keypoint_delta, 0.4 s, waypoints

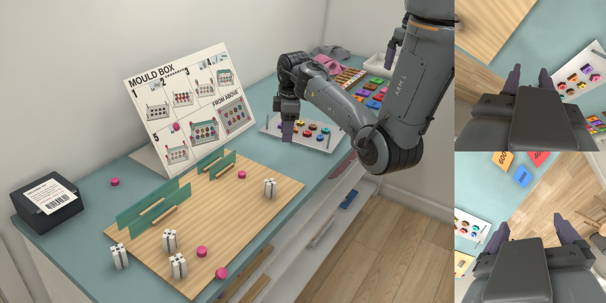R 604 457 1203, 0 100 0, 98 0 21, 94. L 178 559 912, 1 100 1, 7 -1 100, 40. Base. Camera 655, 0 57 82, 100 -1 0

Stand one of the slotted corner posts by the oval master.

R500500500500501500500500500 L447500349475500496520500501 B500500500
